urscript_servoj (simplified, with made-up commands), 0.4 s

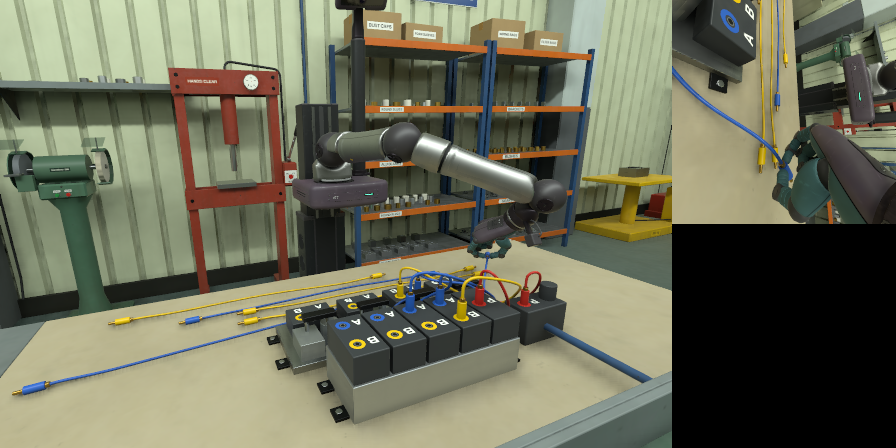R joints -9 86 53 42 146 -108 -14, 503 271 875, -35 37 -86, -69 -72 -3, 2, tips 18 35 106, 19 58 108, 6 45 61, -10 42 55, -22 42 50. Torso joints 744. Base. Camera 1193 -436 1212, -90 35 -25, 37 93 -3
servoj([-0.1607, 1.4947, 0.9225, 0.7284, 2.5476, -1.8932, -0.2383])
rq_move(251)
set_thumb([0.018, 0.035, 0.106])
set_index([0.019, 0.058, 0.108])
set_middle([0.006, 0.045, 0.061])
set_ring([-0.010, 0.042, 0.055])
set_little([-0.022, 0.042, 0.050])
set_torso([0.744])
set_base([0.000, 0.000, 0.0000])

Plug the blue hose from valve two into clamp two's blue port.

servoj([-0.0984, 1.2653, 0.8855, 1.0153, 2.4027, -1.7569, -0.1942])
rq_move(255)
set_thumb([0.019, 0.049, 0.097])
set_index([0.021, 0.043, 0.098])
set_middle([0.006, 0.046, 0.061])
set_ring([-0.010, 0.044, 0.055])
set_base([0.000, 0.000, 0.0001])
